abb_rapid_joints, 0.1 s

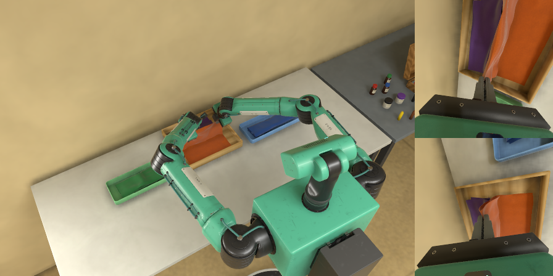R joints 85 13 -106 57 -107 54 -39, 832 -86 131, 45 1 -89, -89 -5 -45, 2. L joints 94 11 -124 60 85 -47 -29, 826 103 132, 45 2 -89, -89 -5 -45, 2. Torso joints 755. Base. Camera -326 536 1566, 58 -28 -77, -46 -89 -2
T_ROB_R: MoveAbsJ [85.3,12.9,-106.3,57.1,-106.8,54.4,-38.9], vmax, fine, tool0;
T_ROB_R: g_MoveTo 2.4;
T_ROB_L: MoveAbsJ [93.8,10.9,-124.5,59.7,85.4,-46.8,-28.9], vmax, fine, tool0;
T_ROB_L: g_MoveTo 2.4;
Set_torso [754.7];
Set_base [0.0,0.0,0.0];

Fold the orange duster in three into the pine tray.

T_ROB_R: MoveAbsJ [85.4,13.6,-109.1,59.4,-109.4,50.8,-35.0], vmax, fine, tool0;
T_ROB_R: g_MoveTo 0.0;
T_ROB_L: MoveAbsJ [92.8,11.6,-124.7,61.8,79.1,-44.8,-23.4], vmax, fine, tool0;
T_ROB_L: g_MoveTo 0.0;
Set_torso [751.5];
Set_base [-0.1,0.0,0.0];
